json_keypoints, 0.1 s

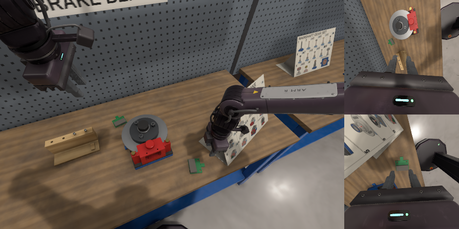R 449 -161 176, 0 6 -100, -99 -11 0, 38. L 442 233 520, 29 0 -96, -96 -2 -29, 26. Base. Head 0 50. Camera 133 0 787, 64 0 -77, 0 -100 0
{"right": {"points": [449.5, -167.8, 296.2, 477.8, -157.5, 176.5, 420.2, -164.2, 176.4]}, "left": {"points": [406.2, 232.6, 634.7, 419.7, 232.6, 513.3, 463.4, 233.6, 526.8]}, "base": [0.0, 0.0, 0.000], "head": [-0.001, 0.879]}

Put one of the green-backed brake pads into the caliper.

{"right": {"points": [449.7, -167.1, 292.9, 478.0, -156.9, 173.2, 420.4, -163.5, 173.0]}, "left": {"points": [406.4, 232.6, 634.7, 419.9, 232.6, 513.3, 463.5, 233.6, 526.7]}}
